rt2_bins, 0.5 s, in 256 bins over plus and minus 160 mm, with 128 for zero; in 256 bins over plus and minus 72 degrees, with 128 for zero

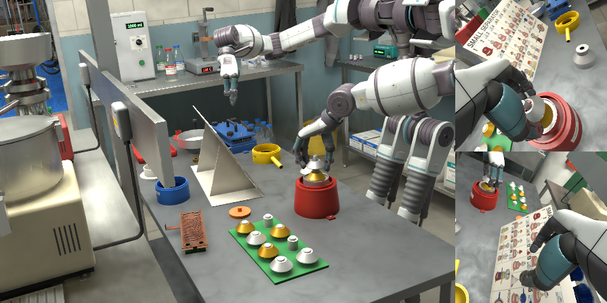R 571 -279 302, 0 0 -100, 50 86 0, 26, tips 22 26 153, 22 90 155, 9 54 92. L 504 180 160, 0 1 -100, -43 90 0, 55, tips 21 -20 153, 33 -95 155, 9 -95 155. Base. Camera 1266 1349 716, -35 -88 -34, -91 40 -9

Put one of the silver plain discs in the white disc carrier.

0 128 128 128 128 128 128 198 128 128 128 128 128 128 128 128 128 129 128 121 127 123 128 169 128 128 128 128 128 128 128 128 128 128 128 128
